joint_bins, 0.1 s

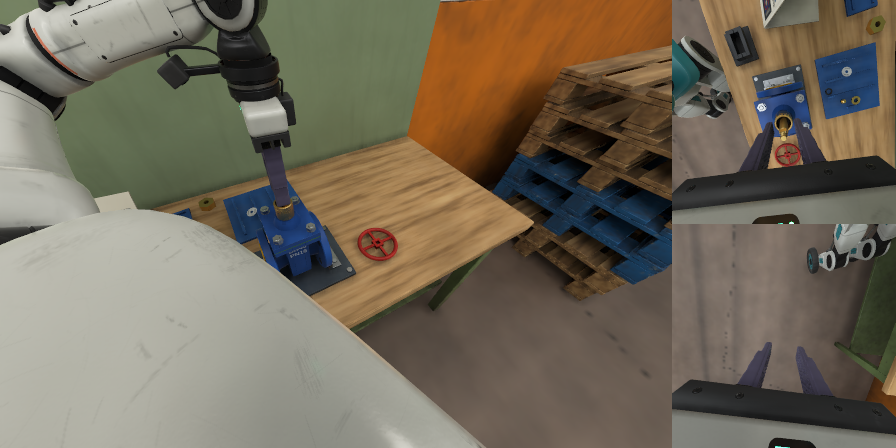R joints -8 125 0 71 126 -93 9, 382 -588 1128, 0 0 -100, 40 92 0, 45. L joints 144 79 -120 128 112 -103 21, 308 338 1054, 0 0 -100, 46 89 0, 38. Torso joints 361. Base. Head 40 49. Camera 130 51 1327, 50 43 -75, 64 -76 0

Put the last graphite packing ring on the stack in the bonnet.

128 128 128 128 128 128 128 91 131 122 134 119 135 121 126 77 128 128 128 128 128 128
